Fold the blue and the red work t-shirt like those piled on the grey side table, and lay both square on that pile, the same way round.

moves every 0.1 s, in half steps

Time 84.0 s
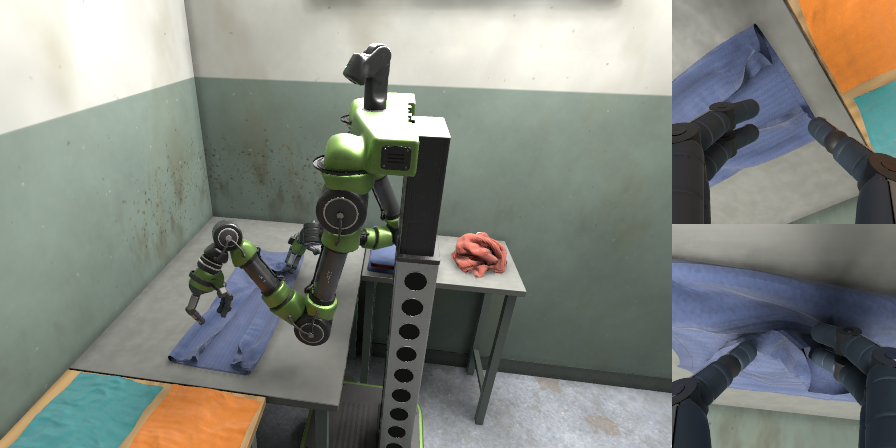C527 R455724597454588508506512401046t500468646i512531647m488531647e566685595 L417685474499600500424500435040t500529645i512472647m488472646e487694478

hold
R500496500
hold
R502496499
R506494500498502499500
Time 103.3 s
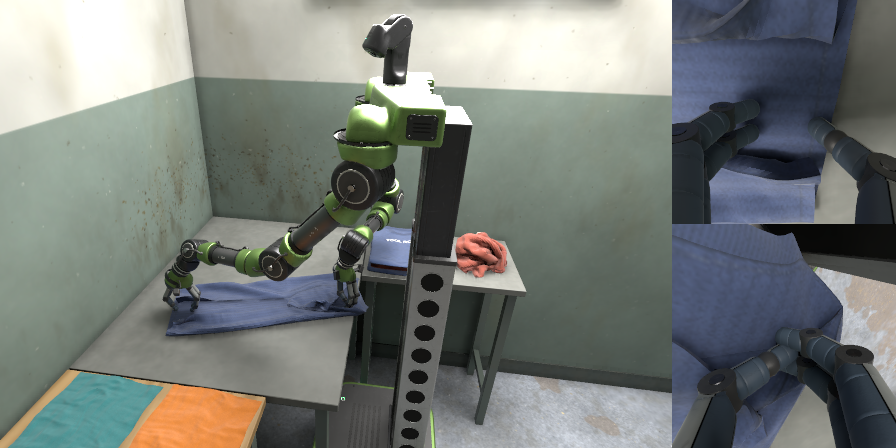C527 R514730543513593466564466432000t500503641i512502644m488499644e556666627 L371731540500600500401500489040t500529646i512472647m488472647e463657503

R506500462500502500500 L506502529500514500500m500500499
R506500462 L506502529500512500500m500499500
R506500464500502500500 L508502529502512501500m500500501
R504500464 L509502527502512501500
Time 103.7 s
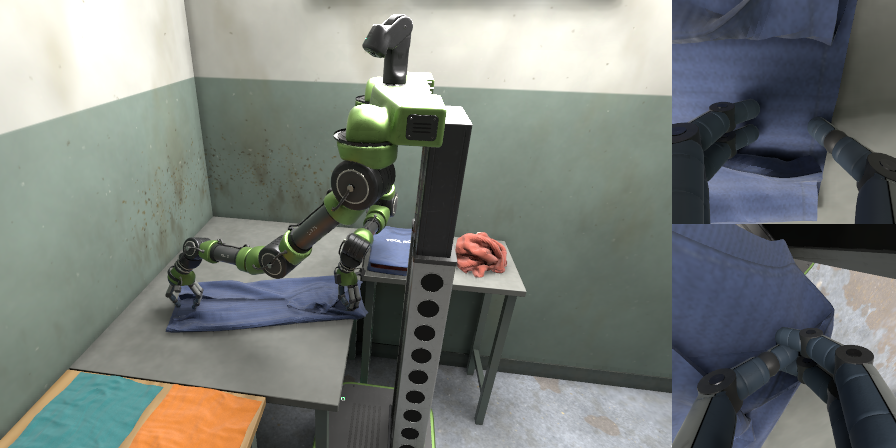C527 R515730537513593465564466431000t500503641i512502644m488499644e550668625 L371731545500600500400500496040t500529646i512472646m488472646e463656504

R503500466 L509502526500512500500t500501500
R503500474498500501500 L507502519
hold
R502498492
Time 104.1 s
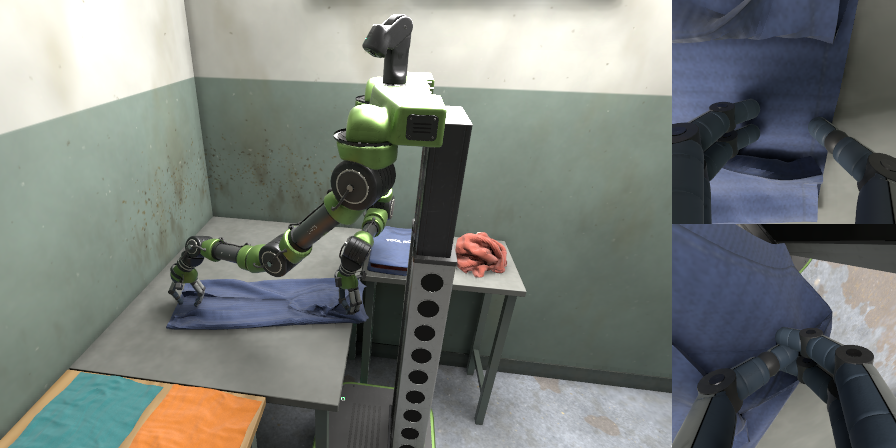C527 R516731533513593465564465431000t500503641i512502644m488499644e548670622 L372731548500600499400500500040t500529645i512472646m488473646e463656506

R501498496500500500500 L503502503m500499500
hold
Li500500501m500498501
hold
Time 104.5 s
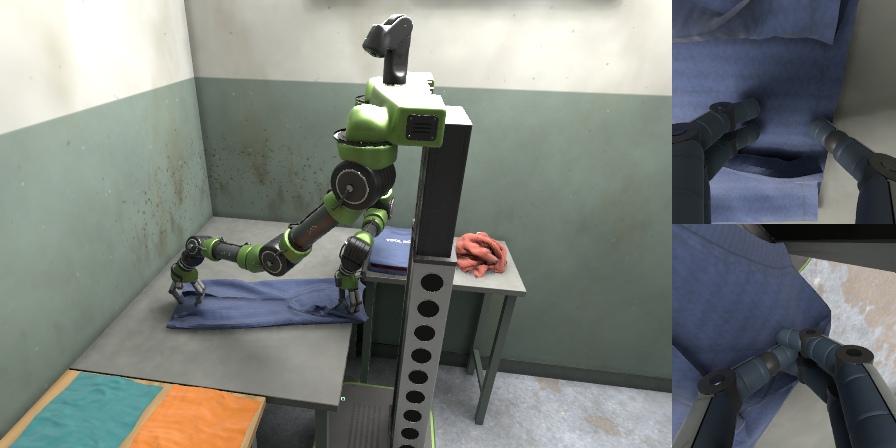C527 R516730533513593465564465431000t500503641i512502644m488499644e547670622 L372731548500600500400500501040t500529645i512472647m488472647e463656506

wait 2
R501500490 L505502505500504500500
R502500480 L506502514500508500500
R503500474 L507502519502510501500
R504500472 L509502521502510501500i500499500m500499500
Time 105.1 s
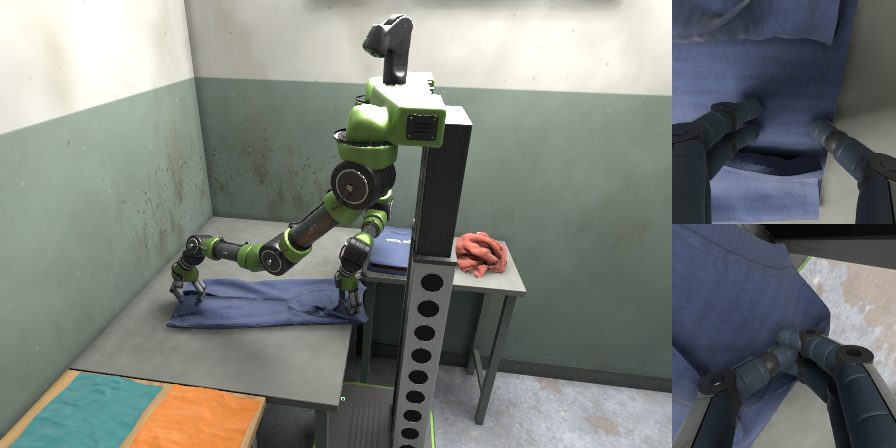C527 R516730531513593465564465431000t500503641i512502644m488499644e546671620 L373731550500600500400500504040t500529645i512472647m488472647e463655506

R502500471499502502500 L509502519500510500500t500499500
R502500471 L511502520500508500500i500499499
R501500475 L509502519500508500500
R501500475 L509502519500508500500
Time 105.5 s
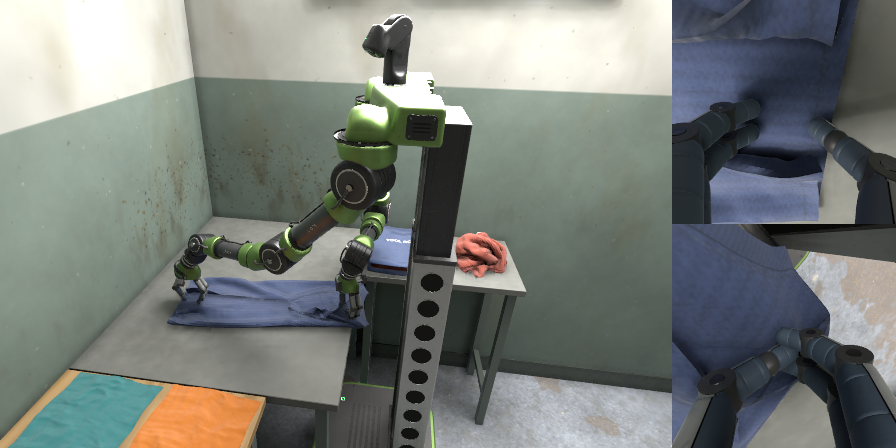C527 R516730527512593464564466431000t500503641i512502644m488499644e544673617 L374731553500600500400500508039t500529645i512472646m488472647e463655508

R500500477 L510502517500508500500i500499500
R500500477 L510502517500508500500
R500500479498500499500 L510502515502508501500
R500500479 L508502515
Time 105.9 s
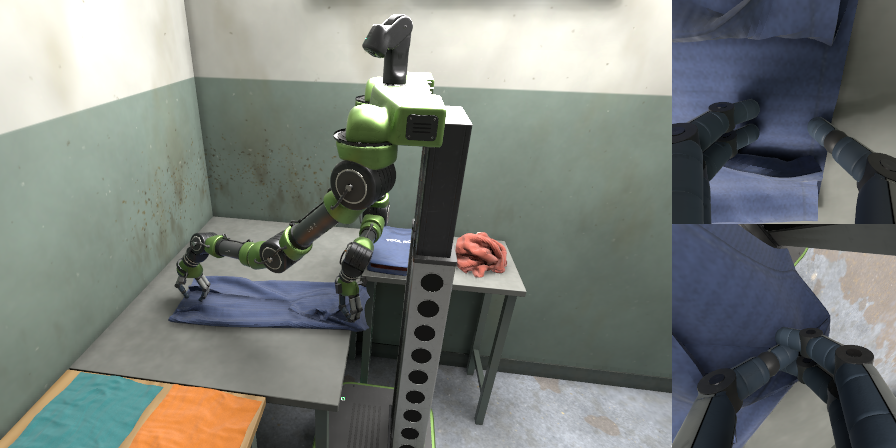C527 R515731524511593464564465431000t500503641i512502644m488499644e543674614 L375731556500600500401500513039t500529645i512472646m488472647e463655509

R501500482 L509502513500506500500t500501500i500500501
R500500484 L507502510500506500500m500498500
L506502508
hold
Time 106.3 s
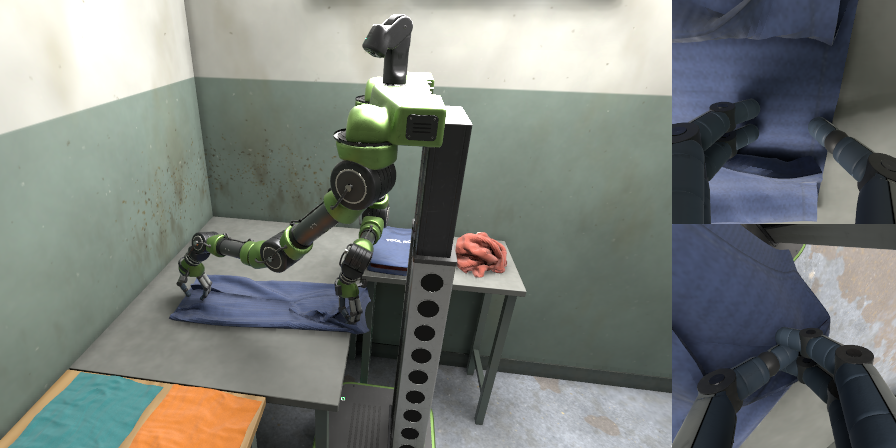C527 R515731521512592463563465431000t500503641i512502644m488499644e542674612 L376731558500600500401500516040t500529645i512472647m488472646e464655509

R501500496 Lm500499500
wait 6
Lm500500501
hold
hold
Li500499500
hold
L503502503
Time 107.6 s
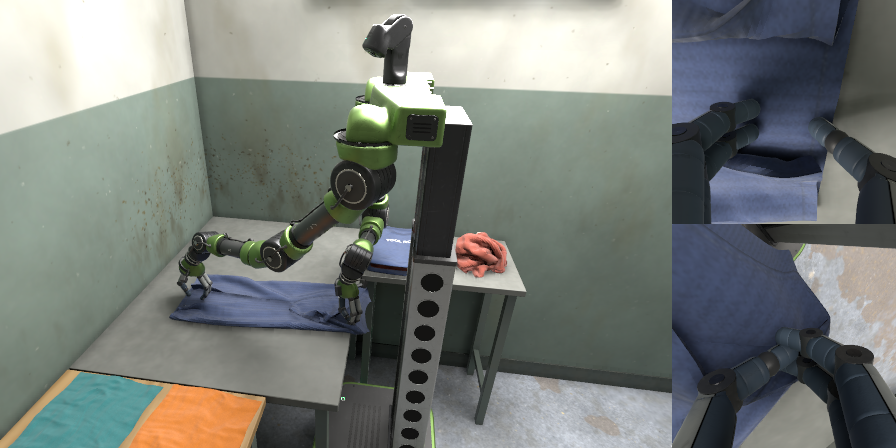C527 R515731521512592463563465431000t500503641i512502644m488499644e542675612 L376731558500600500401500516040t500529645i512472647m488472647e463655509

L504502507500502500500t500499500
L505502512
L506502516500504500500t500499501
L507502521500504500500
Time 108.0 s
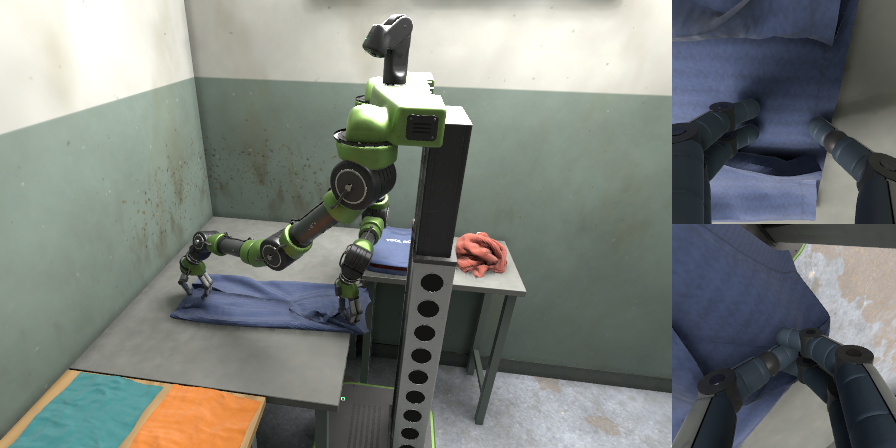C527 R515731521512592463563465431000t500503641i512502644m488499644e542675612 L376731560500600500402500517039t500528646i512472647m488472647e463654510

L506502524500504500500
L506502524500504500500t500501500
L506502523500504500500
L507502519500504500500m500501500
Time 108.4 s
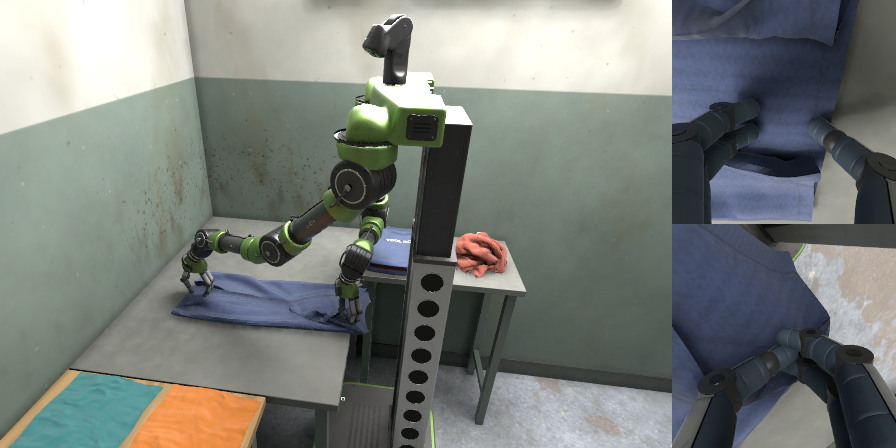C527 R515731521512592463563465431000t500503641i512502644m488499644e542675612 L377731564500600500402500520040t500529646i512472647m488472647e462652512

L506502516500504500500
Lt500501500
hold
Lm500500499
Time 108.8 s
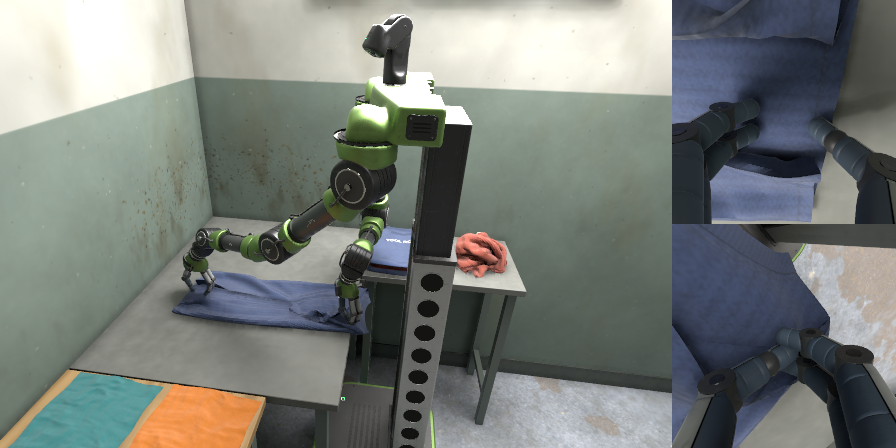C527 R515731521512592463563465431000t500503641i512502644m488499644e542675612 L377731565500600499402500521040t500529646i512472647m488472646e462651514

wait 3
R501496498 L502496499i500500501
R501492498 L502490499
R501486498 L502486499m500500501
R502484499 L502482499
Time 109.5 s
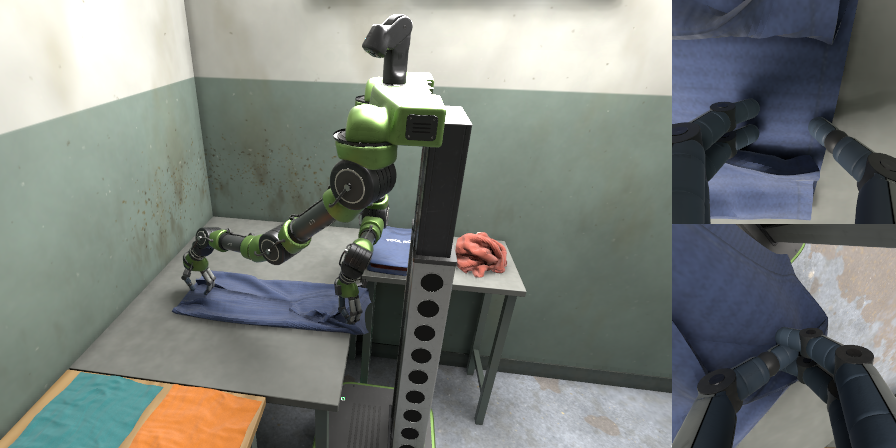C527 R515730521512592463563465431000t500503641i512502644m488499644e542675612 L377730566500600499402500521040t500529646i512472647m488472646e462651513

R502482499 L502480499i500500499
R502480499 L502478499
R502480499 L502476501
R502480499 L502476499
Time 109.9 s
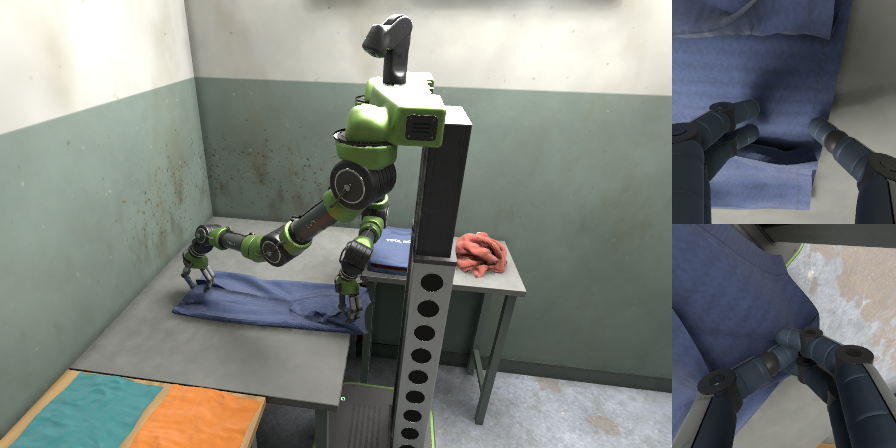C527 R515727521512592463563465431000t500503641i512502644m488499644e542675612 L377727566500600500402500521040t500529646i512472647m488472647e463652513

R502478499 L502476499
R501478498 L501476498
R501476498 L501476498
R502478499 L501478498
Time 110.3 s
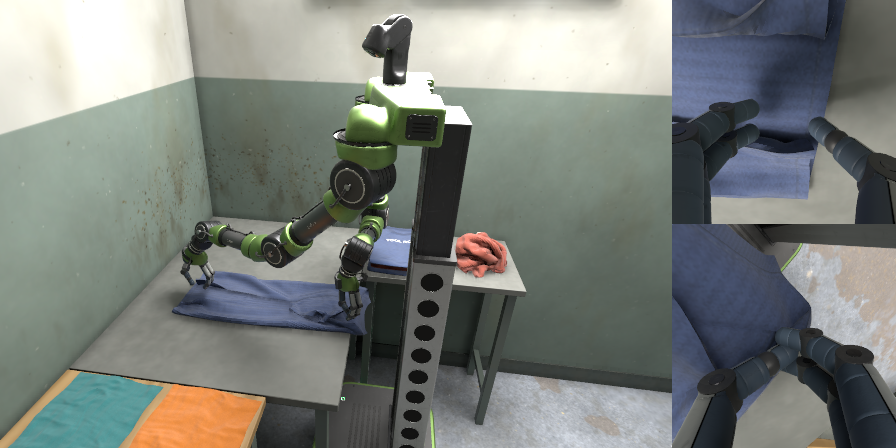C527 R515723521512592463564465431000t500503641i512502644m488499644e542675611 L377723566500600500402500521040t500529646i512472646m488472647e464653512

R502482499 L502484499
Rt500518488i500485492m500484491 L502490499
Rt500512492i500490495m500489494
Rt500506496i500495498m500494497
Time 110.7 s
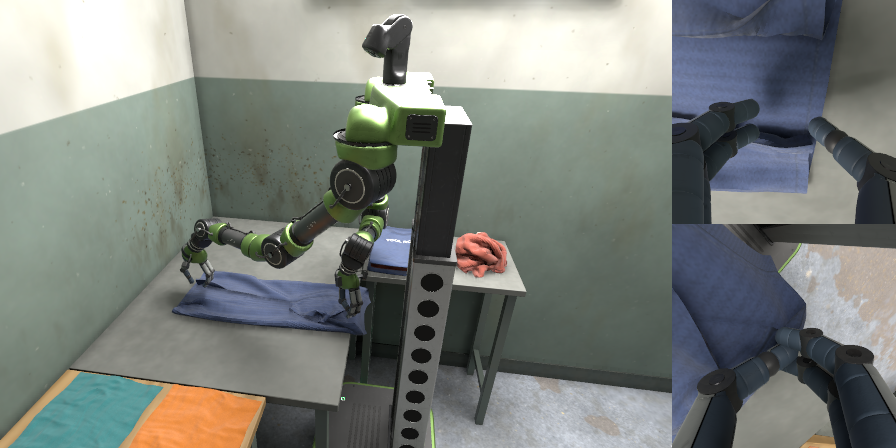C527 R515721521512592463564465431000t500502641i512503644m488500645e542675611 L377722566500600499402500521040t500529646i512472646m488472647e464653512

Rt500501499i500499500m500498499
Rt500495502i500504502m500503502
Rt500495502i500505502m500504502 L502496499m500499500
R500492500t500488503i500510502m500510502 L502490499
R495484503501500502500t500477503i500519502m500521502 L501484496
R487474511503498503500t500471502i500524501m500523501 L502478492502498501500
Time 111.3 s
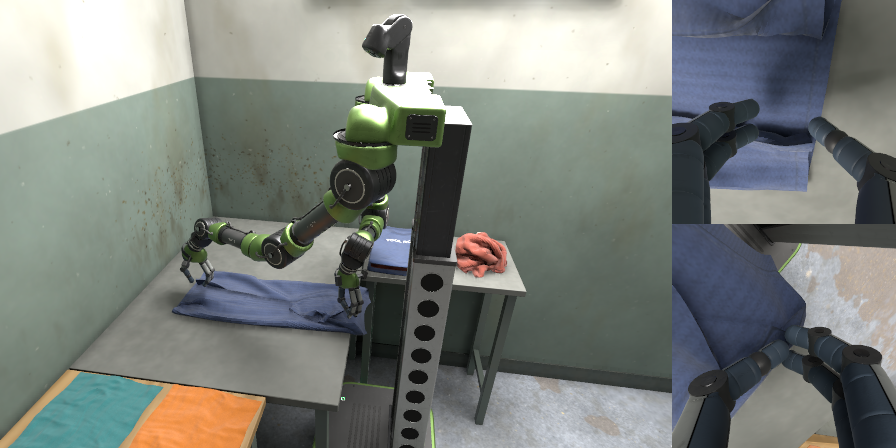C527 R515720521512592464564465431003t500490644i512513647m488509647e542675611 L377721566500600500402500521041t500529646i512472646m488471647e464654512

R476470518t500477500m500523500 L501476488500496500500
R465466530505496504500t500487500m500514500 L500474484500492500500
R453466541507494504500t500495500i500504499m500508500 L499472481500490500500
R440464550510492507500 L498472477500488500500
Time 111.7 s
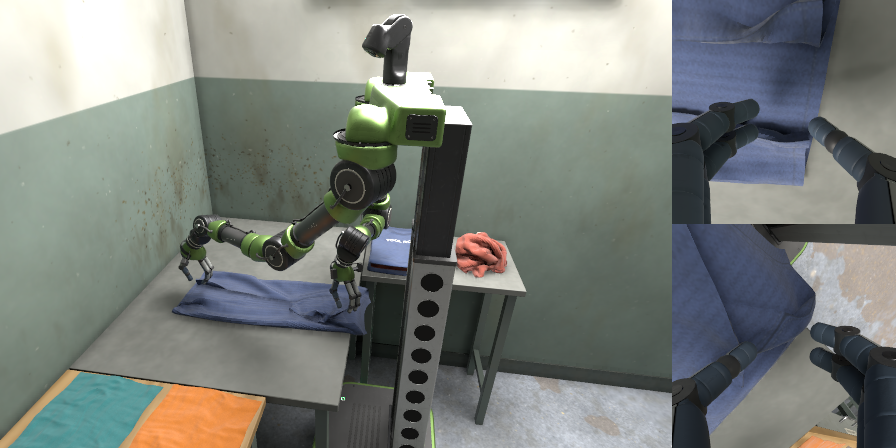C527 R510715525511593466565467432045t500468645i512530647m488530647e545675611 L377717564500600500402500518041t500529646i512472646m488471647e465655511

R432464556510492507500t500501501i500499500 L499472473500488500500
R422464561512492508500m500500499 L498474470500486500500
R416464568512490508500 L499474468500486500500
R410466570514490508500m500499500 L497476468500486500500
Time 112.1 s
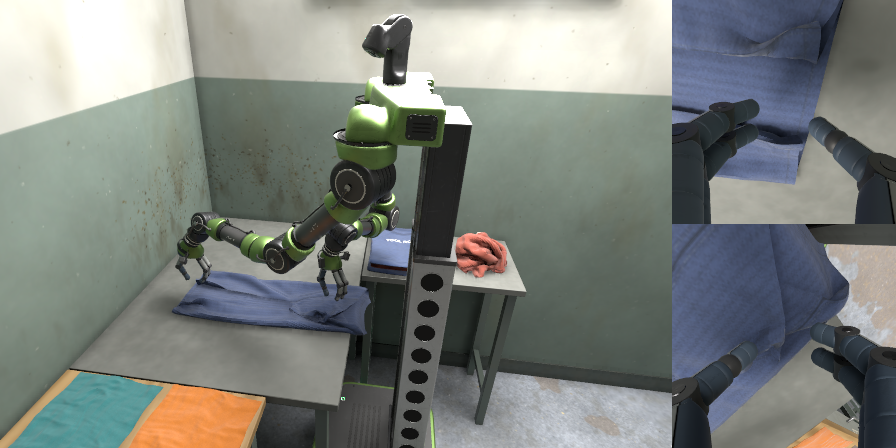C527 R498710535509595472570473433044t500469646i512530647m488530647e550675608 L376713560500600500401500511041t500529646i512472646m488471647e466656509

R407468571514490508500t500501500m500499500 L497478468500486500500
R407472571514492508500 L498480470500488500500
R408476570514492508500 L498484470500488500500
R409478566514494508500 L497486472500490500500
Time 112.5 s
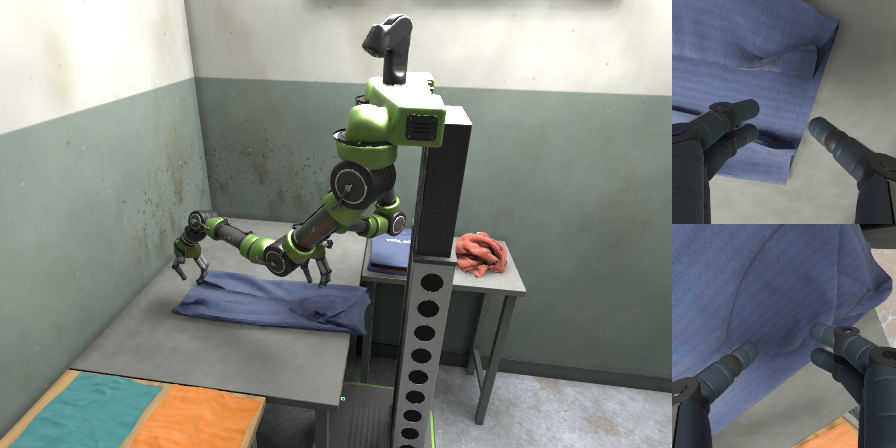C527 R484706546507597479574480435043t500470646i512529647m488529647e554676601 L376710555500600500400500504041t500529646i512472646m488471647e466657507

R407482563514494508500 L499488475500492500500
R405482565514496508500 L498488477500492500500
R402484566515496506500 L498490477500492500500
R399484569515496506500 L498490477500492500500
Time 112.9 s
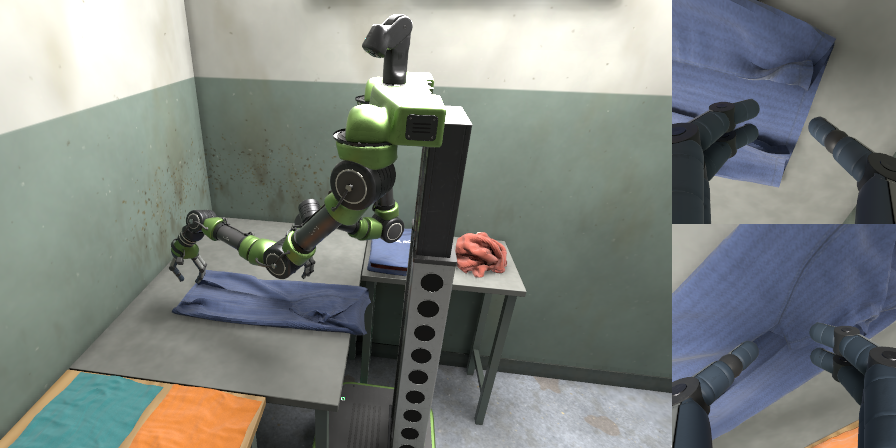C527 R469703557505599486576487436043t500470646i512529647m488529647e550678592 L375708551500600500400500499041t500529646i512472646m488471647e466658506

R397484569515496506500 L498490477500494500500
R396486568515496506500 L498490477500494500500
R394488566515496506500 L498492477500494500500
R395488564513496506500 L498492477500492500500
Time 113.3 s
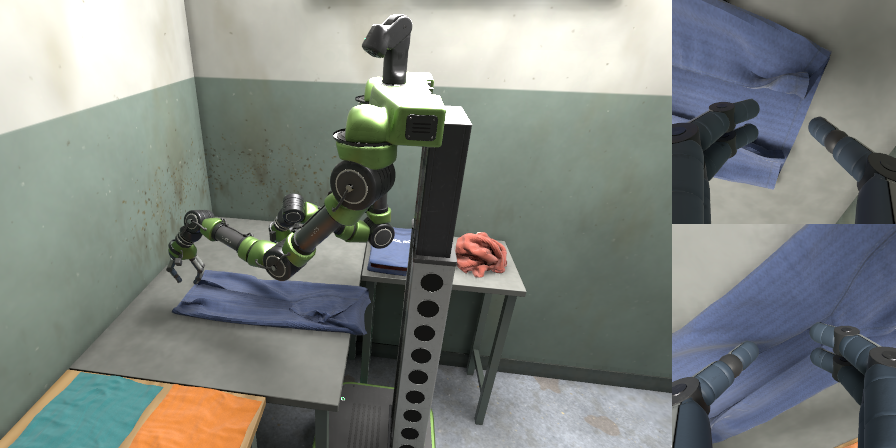C527 R453701568503600493578494437043t500470646i512529647m488529647e540679585 L374707548500600500400500496041t500529646i512472646m488471647e466659504

R396490560511496505500 L498492479
R397492554509496505500 L498492479500494500500
R399494548507496504500 L497492481500494500500
R401494541 L497492481500494500500
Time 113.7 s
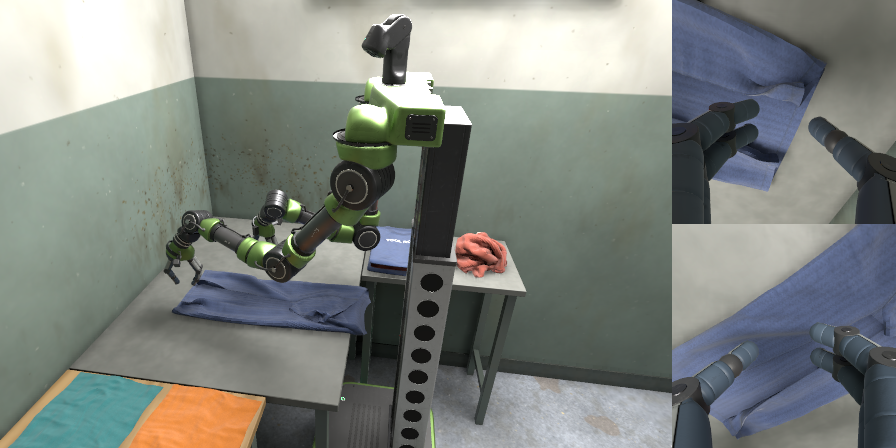C527 R436700577501600498579498439043t500470646i512529647m488529647e527679582 L374706545500600500400500492041t500529646i512472646m488471647e466659503

R405496535503496503500 L499492481500494500500
R408498532 L499494481
R411500529501496502500 L499494481500496500500
R413500528501496502500 L499494481500496500500
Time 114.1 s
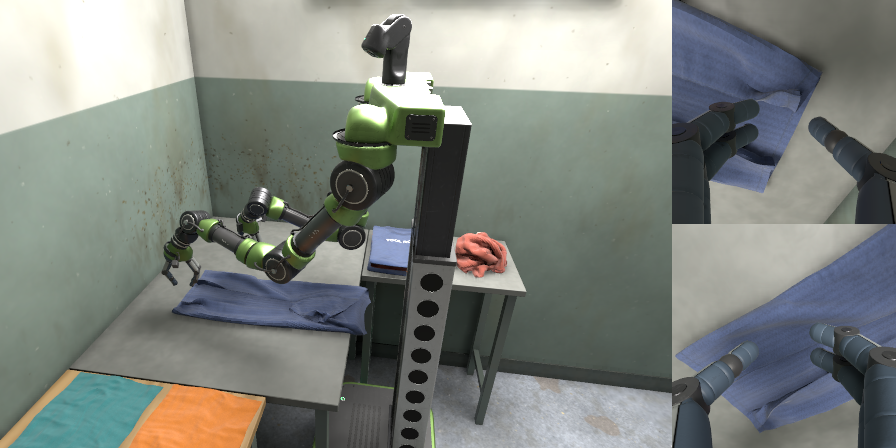C527 R422700582500600500580499440043t500470646i512529647m488529647e515677581 L373705542500600500401500490041t500529646i512472646m488471647e466660502

R416502524499494502500 L499494483500496500500
R419504523 L499496483500496500500
R421504521500496500500 L499496483
R423504522502496501500 L498496485500496500500
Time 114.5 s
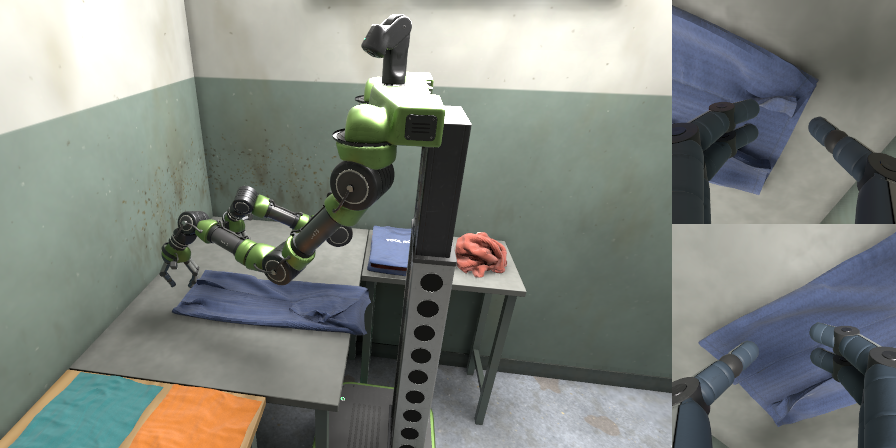C527 R408701586500600499582499443043t500470646i512529647m488529647e504674581 L373705539500600500401500488041t500529646i512472646m488471647e466660501

R426504519502494501500 L498496485
R429506517 L498496485
R433506516499496502500 L498496485499498502500
R435508515499496502500 L499496487
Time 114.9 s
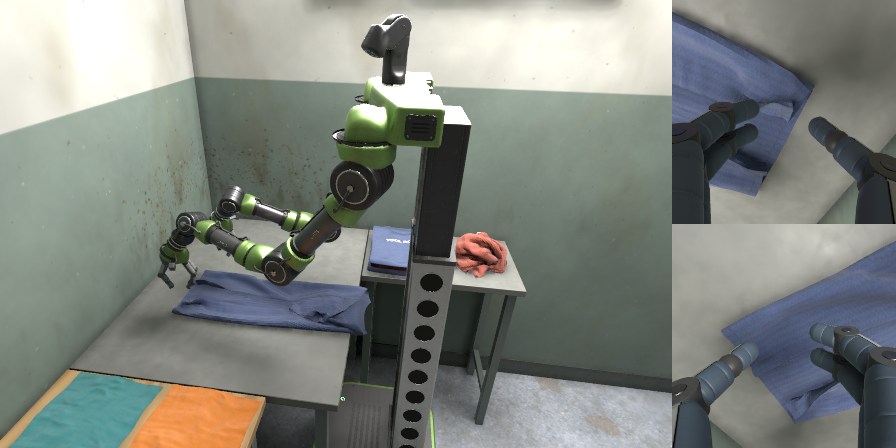C527 R397702590501600500583499445043t500470646i512529647m488529647e494670582 L372705537500600500401500486041t500529646i512472646m488471647e466660500

R438508514499496502500 L499496487500498500500
R440508512499496502500 L499498487
R445508511499496502500 L499498487
R447508510499496502500 L499498489500498500500
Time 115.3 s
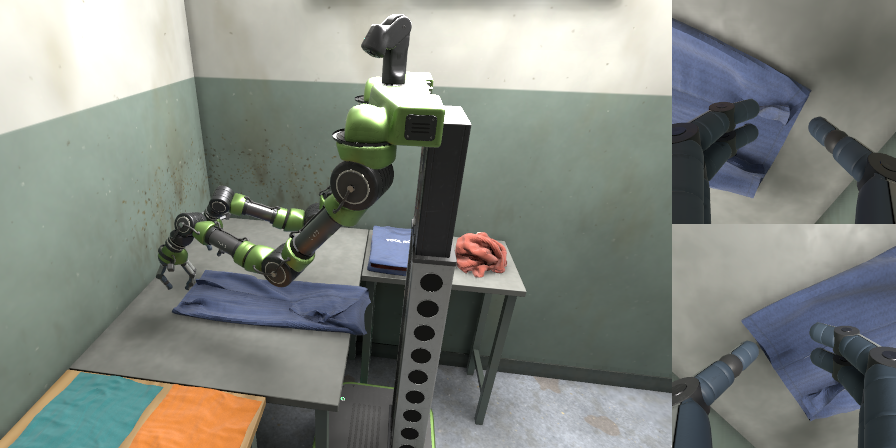C527 R387703592500600500585500447043t500470646i512529647m488529647e486666583 L371704535500600500401500485041t500529646i512472646m488471647e466660500

R452506507500496500500 L500498492
R467504505 L500498494
hold
R494500500
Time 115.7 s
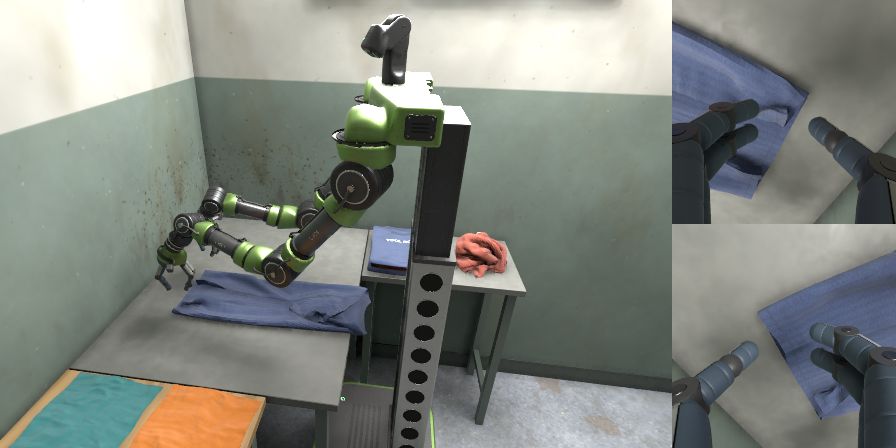C527 R381704593501600500585499448043t500470646i512529647m488529647e481663584 L371704534500600500401500485041t500529646i512472646m488471647e466660499

hold
hold
L502498499
Rt500498500i500502500m500502500 L502500499t500503500i500497500m500498500
R502504499501496502500 L504504501500502500500
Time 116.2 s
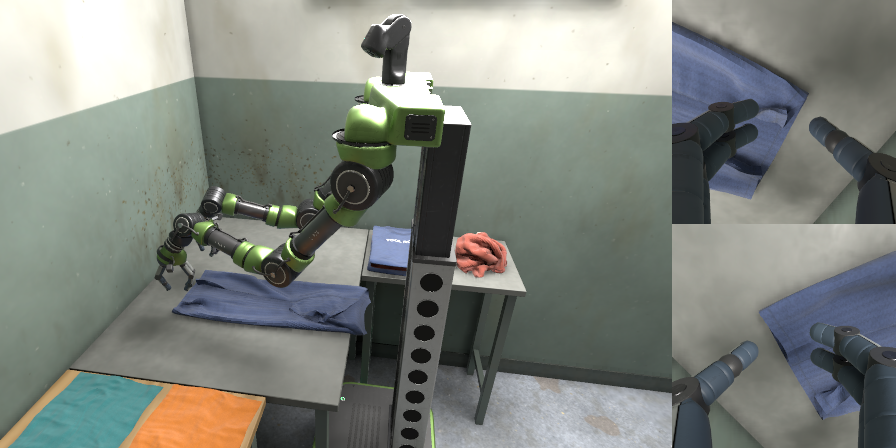C527 R380705593500600500586499448044t500469646i512530647m488530647e481663583 L371704534500600500401500485043t500531646i512470646m488470647e466660499

R503508497501492502500 L503510503500506500500i500498500
R502516494500490500500 L504516507500508500500
R502518492500488500500 L504520509500510500500
R501524490500486500500 L505524512500512500500
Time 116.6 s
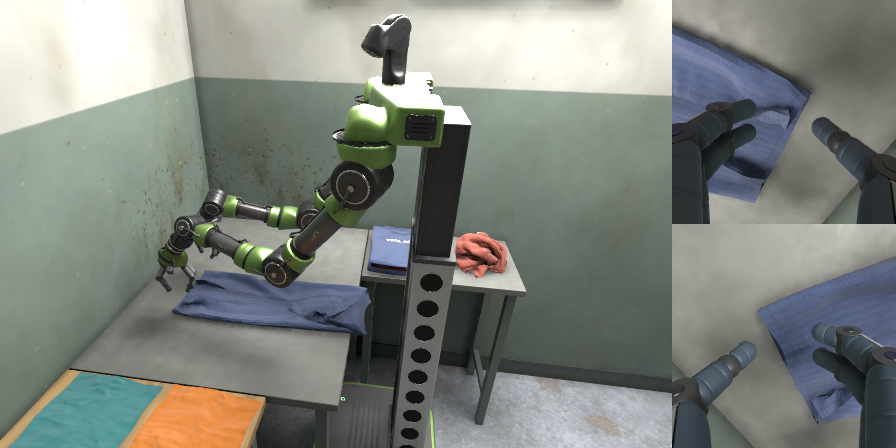C527 R380707592500600500588500453046t500468646i512531647m488531647e482663583 L371707535500600500401500489046t500532646i512469646m488469647e466661499

R501526490500484500500 L505526512500512500500
R501530490500482500500 L504530514500512500500
R501532490500482500500 L504532514499514502500
R501534490499482502500 L504534514499514502500
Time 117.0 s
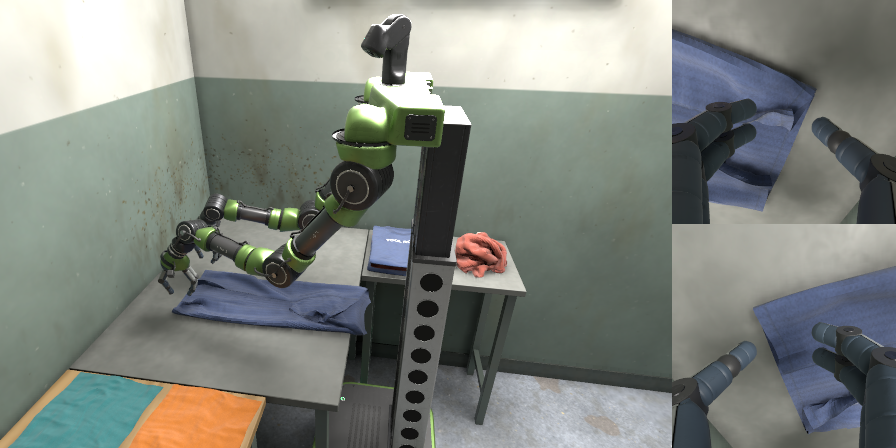C527 R380712591500600500592500461046t500468646i512531647m488531647e482664583 L371712537500600500400500496046t500532646i512469646m488469647e467661499

R501534490499482502500 L504536514500512500500
R502536492499484502500 L505536512500512500500
R502536492500486500500 L506536510500510500500
R502538494500488500500 L504536507500508500500
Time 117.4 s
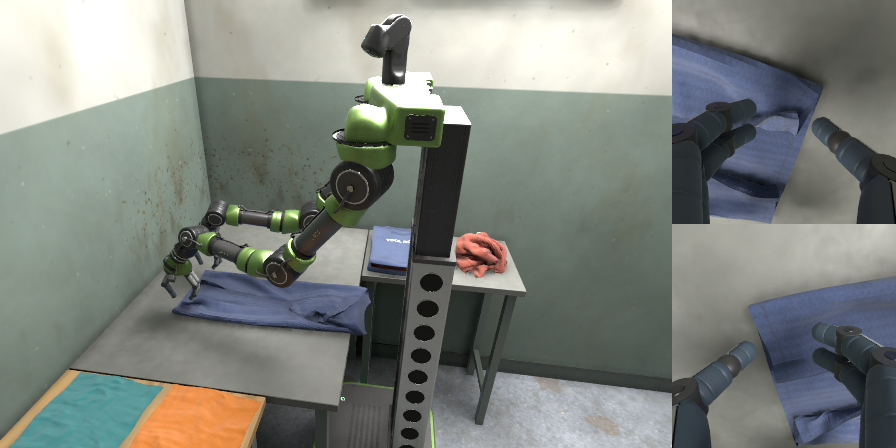C527 R380718590500600500595500469046t500468646i512531647m488531647e483664584 L372718539500600500400500502046t500532646i512469646m488469647e467661500

R502536494 L503536505
R501534496 L501534502
R502532499500498500500 L502532501502502501500
R502530499 L502530501
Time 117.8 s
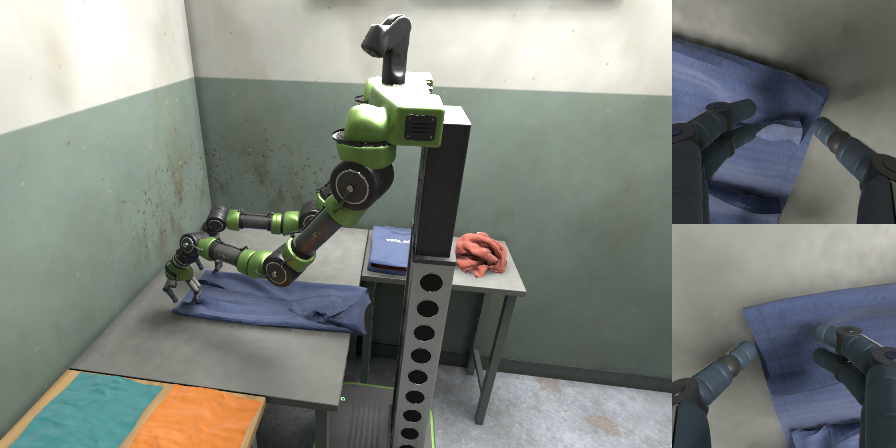C527 R380723589500600500596500472046t500468646i512531647m488531647e483664584 L372723540500600500400500504046t500532646i512469646m488469647e467661500

R502528499 L502528499
R502526499 L502526499
R502524499 L502524499
R502522501 L502522499
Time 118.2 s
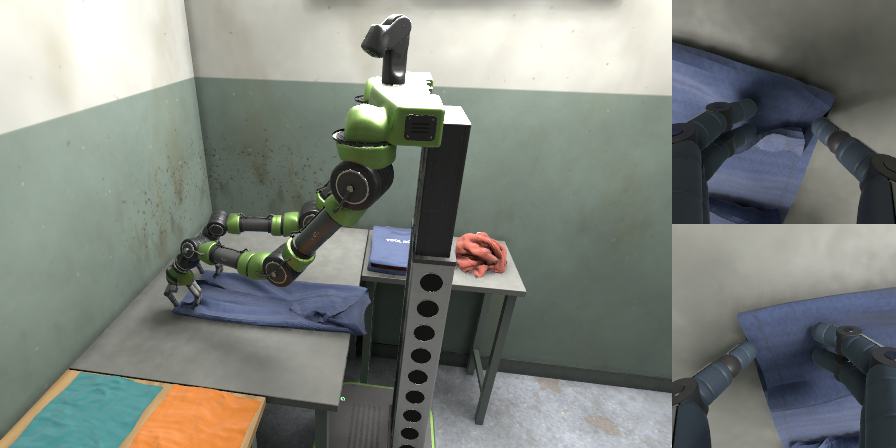C527 R380728589500600500596500472046t500468646i512531647m488531647e483664584 L372728540500600500400500504046t500532646i512469646m488469647e466661500

R502518501 L502518499
R502516501 L502514499
R502512499 L502512501
R502508499
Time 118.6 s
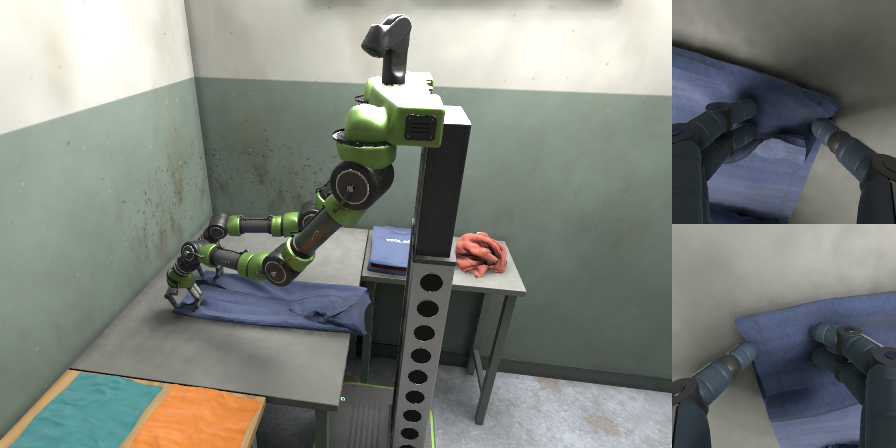C527 R380730589500600500596500472046t500468646i512531647m488531647e483664584 L372730540500600500400500504046t500532646i512469646m488469647e466660500

hold
hold
hold
R504504499t500505500i500495500m500495500 L504504499t500495500i500505500m500505500
R507504498 L509504498
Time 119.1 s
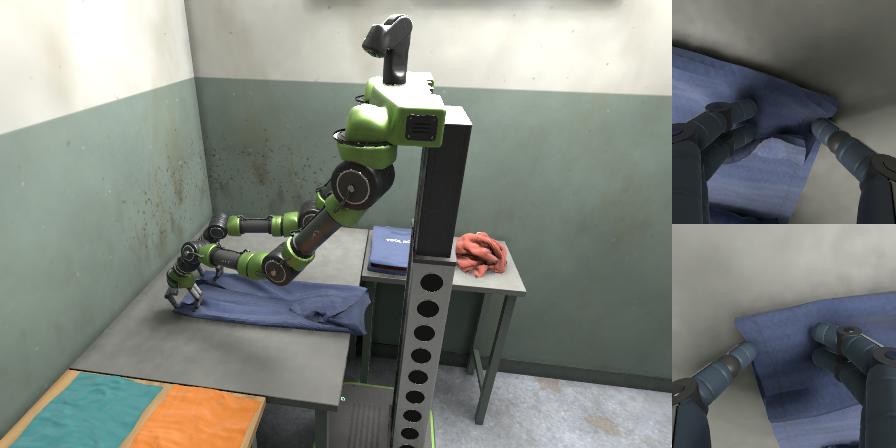C527 R380730589500600500596500472045t500469646i512531647m488531646e483664584 L372730540500600500400500504045t500532646i512470646m488470647e466660500

R511504497t500505500i500495500 L511504499t500495500m500505500
R511504497t500505500i500495500m500495500 L513504499t500494500i500504500m500505500
R513504497t500505500i500495500m500495500 L513504499t500494500i500504500m500505500
R513504497t500505500i500495500m500495500 L513504497t500494500i500504500m500505500
